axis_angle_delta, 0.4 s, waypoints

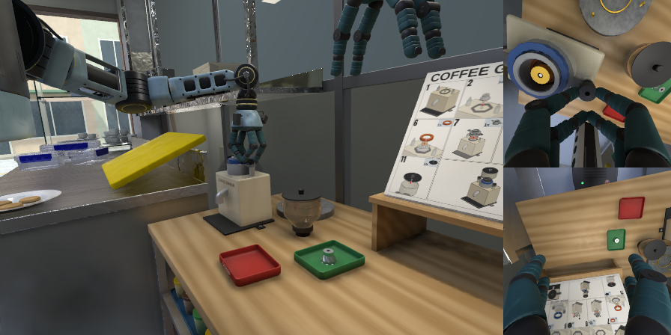R 564 -78 389, 0 0 -100, 0 100 0, 112, tips 19 -66 131, 19 66 131, -19 66 131, -19 -66 131. L 524 359 206, -8 -4 -100, 49 -87 0, 19, tips 18 18 130, 19 -17 130, -19 -5 127, -19 6 127. Base. Camera 256 -387 324, 35 92 -18, 93 -36 -6

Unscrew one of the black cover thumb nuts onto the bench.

right position: 0.0 0.0 0.0; rotation: -0.78 -0.62 -0.07 0.1
left position: 1.4 -0.9 0.1; rotation: 0.00 0.00 1.00 55.9; gripper: 0.4; thumb: 0.0 -1.6 -0.6; index: 0.0 2.4 -1.1; middle: 0.0 1.2 -0.6; ring: 0.0 -1.2 -0.6
base: 0.0 0.0 0.0
